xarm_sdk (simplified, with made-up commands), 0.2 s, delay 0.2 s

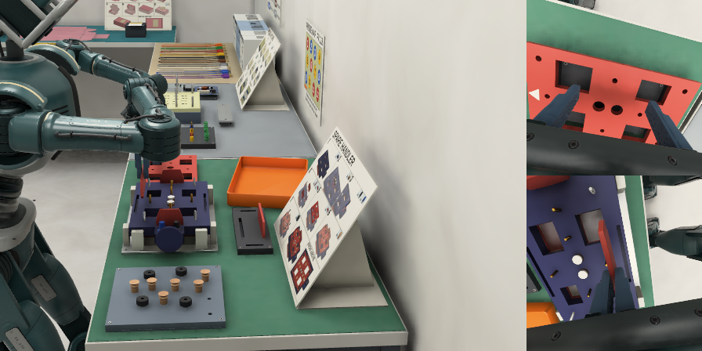R 301 36 128, 0 1 -100, -100 -1 0, 5. L 319 394 56, 1 0 -100, 0 100 0, 90. Base. Camera 427 -1732 763, 9 94 -34, 100 -9 2
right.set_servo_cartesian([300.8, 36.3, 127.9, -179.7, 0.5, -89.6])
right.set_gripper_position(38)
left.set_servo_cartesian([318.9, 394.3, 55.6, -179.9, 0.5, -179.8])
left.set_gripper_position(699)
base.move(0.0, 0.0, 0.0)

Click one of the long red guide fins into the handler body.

right.set_servo_cartesian([281.0, 40.8, 100.5, -180.1, 0.7, -89.6])
right.set_gripper_position(0)
left.set_servo_cartesian([319.1, 393.9, 55.6, -179.9, 0.4, -179.9])
base.move(-0.1, -0.1, 0.0)
